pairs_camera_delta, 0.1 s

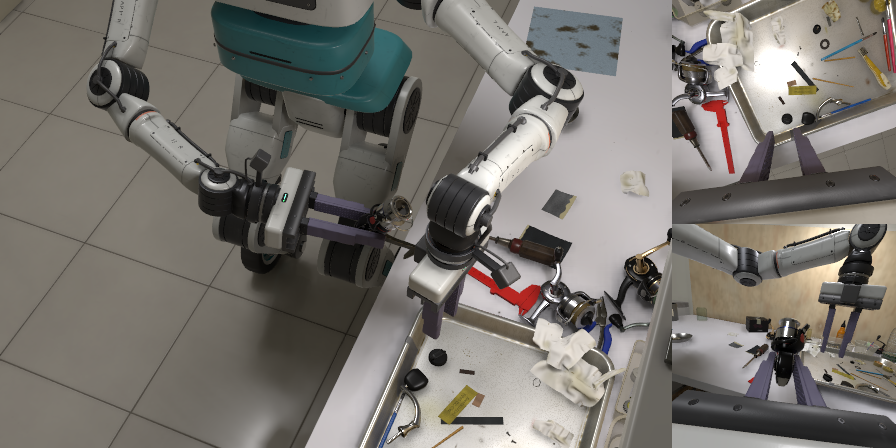R 67 9 1355, 97 23 -8, -23 77 -60, 31. L 149 134 1261, 1 61 80, -59 65 -48, 35. Camera 1954, -5 -62 -78

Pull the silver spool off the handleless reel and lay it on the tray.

R: position x=+0 y=+0 z=+0 rotation rx=-0.1 ry=+0.1 rz=+0.0 grip=-31 | L: position x=-1 y=-40 z=-7 rotation rx=+4.3 ry=-10.0 rz=-4.7 grip=+15
